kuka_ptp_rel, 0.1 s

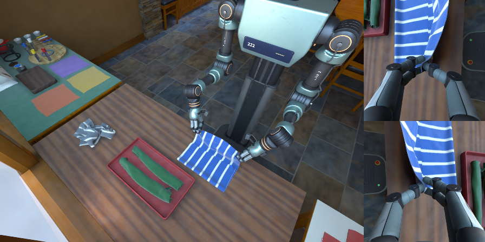R joints -5 -4 104 22 -83 -4, 458 -117 887, 28 44 -85, 95 0 31, 0, tips 0 -5 142, 12 5 145, -12 4 144. L joints -4 1 104 27 -83 -4, 460 137 888, 27 -44 -85, -95 0 -31, 0, tips 0 4 143, 12 -6 145, -12 -6 145. Torso joints 836. Base. Camera 979 168 1724, -49 -38 -78, -61 79 0

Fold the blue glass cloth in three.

R: PTP_REL {A1 2.25, A2 0.20, A3 -2.12, A4 0.09, A5 -1.58, A6 0.91}
L: PTP_REL {A1 2.46, A2 0.15, A3 -2.40, A4 0.14, A5 -1.62, A6 0.84}
